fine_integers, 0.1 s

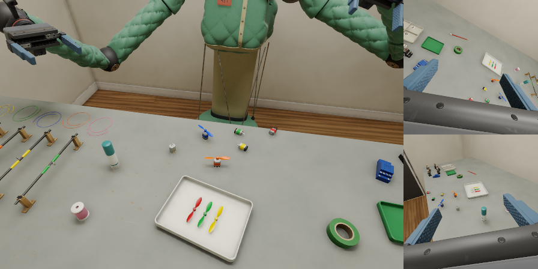R 839 -362 279, 34 91 -23, 94 -32 13, 110. L 601 411 359, 89 -7 -46, 6 -96 28, 110. Camera 1293 151 524, -71 -19 -68, -26 97 0
83900,-36213,27863,-16135,-12884,-14026,11000,60118,41128,35926,24998,2915,15098,11000

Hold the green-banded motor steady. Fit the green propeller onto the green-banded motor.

83892,-36189,27825,-16135,-12884,-14026,10300,60121,41128,35878,24998,2915,15098,10400
